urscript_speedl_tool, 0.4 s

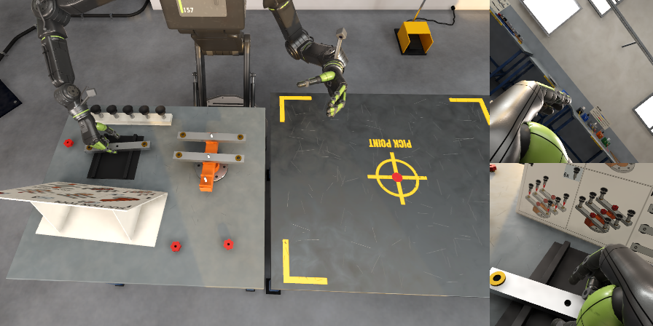R -514 914 553, 50 87 3, 4 1 -100, 30, tips 15 16 125, 15 79 126, 6 44 74, -10 41 66, -21 39 60. L 179 623 525, -81 -13 -57, -59 17 79, 96, tips 15 12 123, 21 -106 124, 4 -106 125, -13 -107 122, -28 -104 102. Base. Camera 965, -2 89 45, 100 3 0

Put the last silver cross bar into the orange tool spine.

speedl(in_tool([-0.014, 0.005, 0.027, 0.01, 0.00, -0.01]), a=5) # right
rq_move(177) # right
set_thumb([0.000, 0.000, 0.000]) # right
set_index([0.000, 0.000, 0.000]) # right
set_middle([0.000, 0.000, 0.000]) # right
set_ring([0.000, 0.000, 0.000]) # right
set_little([0.000, 0.000, 0.000]) # right
speedl(in_tool([0.000, 0.000, 0.000, 0.00, 0.00, 0.00]), a=5) # left
rq_move(0) # left
set_thumb([0.000, 0.000, 0.000]) # left
set_index([0.000, 0.000, 0.000]) # left
set_middle([0.000, 0.000, 0.000]) # left
set_ring([0.000, 0.000, 0.000]) # left
set_little([0.000, 0.000, 0.000]) # left
set_base([0.000, 0.000, 0.000])
